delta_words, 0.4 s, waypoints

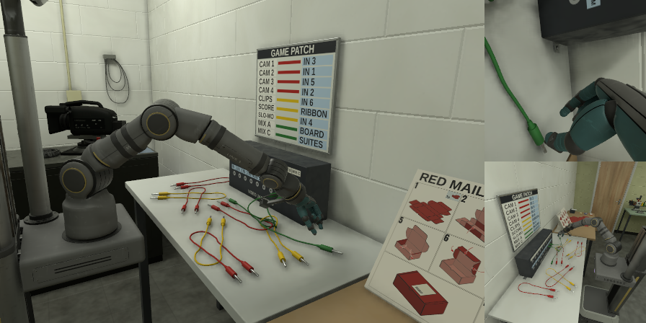R 216 400 858, 41 86 -30, 59 0 81, 17, tips 13 19 104, 12 59 105, 6 36 62. Base. Camera 459, 0 24 97, 100 -1 0

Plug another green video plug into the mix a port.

R right 16 down 37 near 12 tipaway 0 close 2t499502500i500498500m500500499 B500500500
